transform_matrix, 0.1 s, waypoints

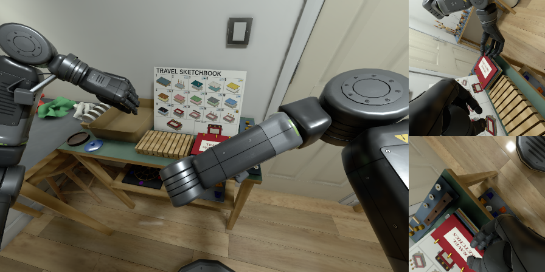R 469 8 899, 98 -7 -17, -18 -21 -96, 15, tips 15 33 125, 21 61 126, 3 66 126, -13 62 121, -27 63 109. L 531 272 1021, 42 -5 -91, 12 99 0, 1, tips 15 -35 124, 16 -58 126, 6 -44 74, -10 -40 66, -21 -39 60. Base. Head 4 33. Camera 173 8 1259, 73 6 -68, 7 -100 -1
right matrix: -0.029 -0.182 0.983 0.469 -0.976 -0.209 -0.068 0.008 0.217 -0.961 -0.171 0.899; gripper: 0.015; thumb: 0.015 0.033 0.125; index: 0.021 0.061 0.126; middle: 0.003 0.066 0.126; ring: -0.013 0.062 0.121; little: -0.027 0.063 0.109
left matrix: -0.900 0.118 0.420 0.531 0.106 0.993 -0.050 0.272 -0.423 -0.001 -0.906 1.021; gripper: 0.001; thumb: 0.015 -0.035 0.124; index: 0.016 -0.058 0.126; middle: 0.006 -0.044 0.074; ring: -0.010 -0.040 0.066; little: -0.021 -0.039 0.060
base: 0.000 0.000 0.000
head: 0.068 0.571

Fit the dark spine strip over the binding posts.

right matrix: -0.079 -0.248 0.965 0.453 -0.984 -0.134 -0.115 0.002 0.158 -0.959 -0.234 0.917; gripper: 0.027; thumb: 0.015 0.025 0.124; index: 0.021 0.069 0.125; middle: 0.004 0.070 0.125; ring: -0.013 0.070 0.121; little: -0.027 0.072 0.109
left matrix: -0.900 0.117 0.421 0.530 0.106 0.993 -0.050 0.272 -0.424 0.000 -0.906 1.021; gripper: 0.000; middle: 0.006 -0.044 0.075; ring: -0.010 -0.040 0.065
head: 0.067 0.575
